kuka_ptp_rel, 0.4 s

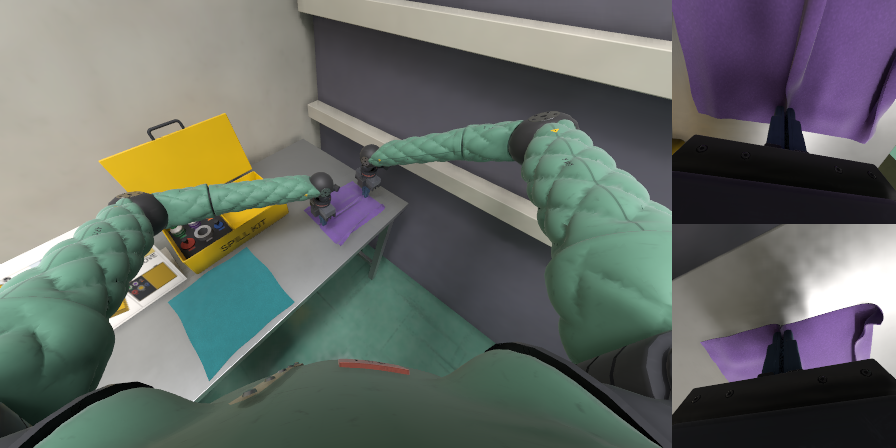R joints 83 33 -115 79 -91 60 -75, 869 -211 14, 0 0 -100, -84 -54 0, 2. L joints 65 26 -92 95 -115 80 14, 724 -8 14, 0 0 -100, -84 -54 0, 2. Torso joints 802. Base. Head -5 52. Camera 141 -8 753, 61 -5 -79, -9 -100 0

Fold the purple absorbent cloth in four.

R: PTP_REL {A1 3.34, A2 1.70, A3 1.22, A4 3.42, A5 0.93, A6 3.24, A7 0.28}
R: GRIP(0.0)
L: PTP_REL {A1 2.73, A2 1.21, A3 1.73, A4 3.43, A5 2.51, A6 3.28, A7 0.95}
L: GRIP(1.2)
